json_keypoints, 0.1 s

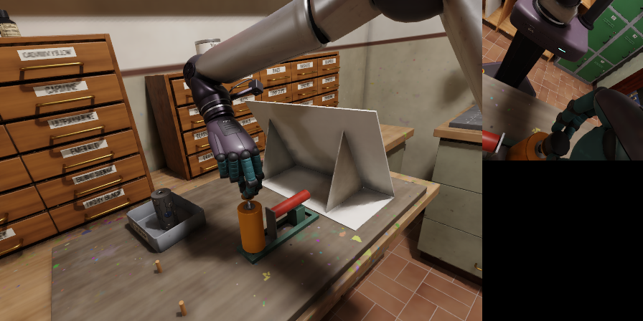R 496 58 1043, 0 0 -100, -98 22 0, 22, tips 15 26 124, 24 63 126, 6 63 125, -10 43 56, -22 42 51. Base. Camera 164 295 1266, 76 -53 -38, -61 -79 -11
{"arm": {"points": [496.3, 57.8, 1162.7, 516.6, 53.0, 1042.6, 475.2, 62.2, 1042.7], "thumb": [14.8, 25.6, 124.0], "index": [23.7, 63.3, 125.5], "middle": [6.2, 62.8, 124.7], "ring": [-10.2, 43.0, 55.5], "little": [-21.9, 42.1, 50.8]}, "base": [0.0, 0.0, 0.000]}

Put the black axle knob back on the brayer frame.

{"arm": {"points": [494.3, 57.6, 1156.0, 507.3, 54.5, 1036.0, 480.6, 60.5, 1036.0], "thumb": [16.2, 37.4, 121.0], "index": [22.5, 56.2, 123.5], "middle": [6.1, 57.9, 122.8], "ring": [-10.4, 43.3, 55.1], "little": [-21.2, 41.2, 51.6]}}
